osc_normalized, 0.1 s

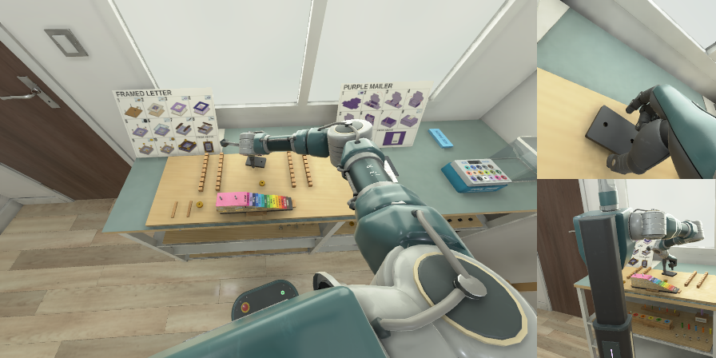R 659 -137 825, 0 0 -100, 88 -48 0, 46, tips 15 5 124, 15 89 126, 6 44 74, -10 40 66, -21 39 60. Base. Head -18 56. Camera 122 -25 1466, 53 -17 -83, -31 -95 0

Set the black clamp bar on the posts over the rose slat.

[0.004, 0.003, -0.022, 0.000, 0.000, 0.000, 0.05, 0.000, 0.000, 0.000, 0.000, 0.000, 0.000, 0.000, 0.000, 0.000, 0.000, 0.000, 0.000, 0.000, 0.000, 0.000, 0.000, 0.000, 0.000, 0.000, 0.000]
